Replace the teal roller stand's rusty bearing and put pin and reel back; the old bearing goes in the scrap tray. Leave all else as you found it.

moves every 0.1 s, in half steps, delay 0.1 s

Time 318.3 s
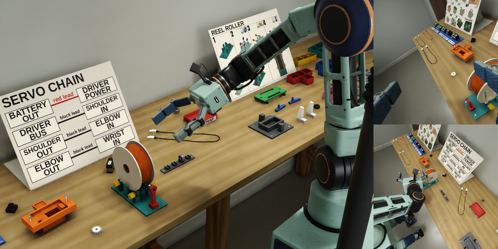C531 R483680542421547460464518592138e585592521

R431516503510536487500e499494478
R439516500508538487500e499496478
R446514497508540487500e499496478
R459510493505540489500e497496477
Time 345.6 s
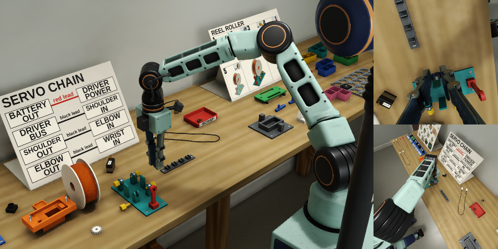C531 R474725569500600500565500424020e558628565

R448498421e451504474
R455510430e456510478
R466520447e464514485
R480524469e477512493
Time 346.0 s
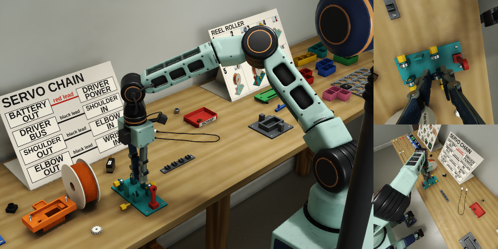C531 R466727556500600499565499424020e548630560

R493522489e488510498
R500514498e498506502
Re500502502
R500498500502500500500
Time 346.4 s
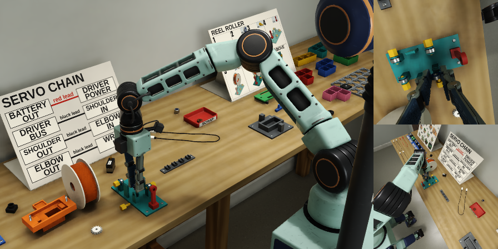C531 R465730554500600499565500424020e546631560

hold
hold
R500504500
R500508500
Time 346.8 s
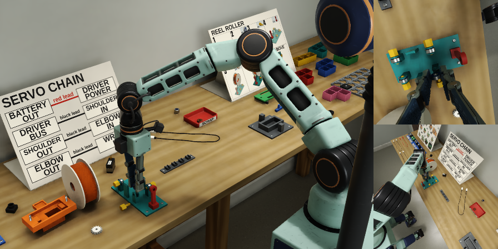C531 R465730554500600500565500424020e546631559

R500512500
R500512500
R500516500
R500518500
